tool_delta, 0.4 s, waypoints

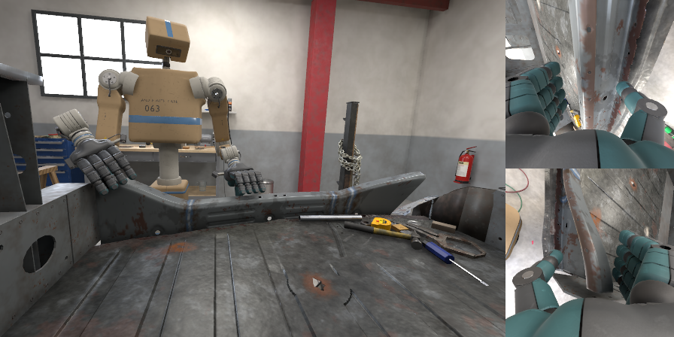R -420 207 734, 65 73 -22, 35 -54 -77, 106, tips 0 -68 181, 43 64 184, 14 64 184, -14 64 184, -43 64 184. L -10 293 936, 35 58 -73, -22 81 54, 106, tips 0 68 181, 43 -64 183, 14 -64 183, -14 -64 183, -43 -64 183. Camera 1217, 1 18 98, 100 -4 0

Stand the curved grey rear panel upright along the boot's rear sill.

R517506432500500501499t500500500i500500500m500500500r500500500l500500500 L491491444499499500501t500501500i500500500m500500500r500500500l500500500
